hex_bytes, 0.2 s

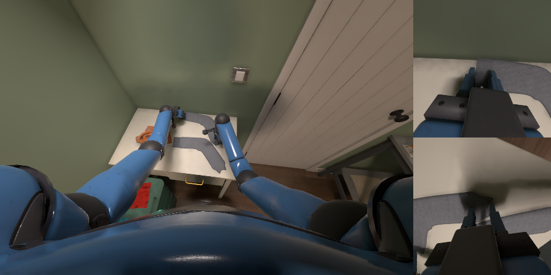R 73 772 460, -3 100 6, 37 7 -92, 34. L -183 770 682, 23 78 59, 96 -7 -28, 34. Base. Head 1 58. Camera 1649, 0 85 53, 100 0 0

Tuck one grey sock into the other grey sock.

7FE7FD82D7FC809807A447E67FC828800800800A3A800800800800800
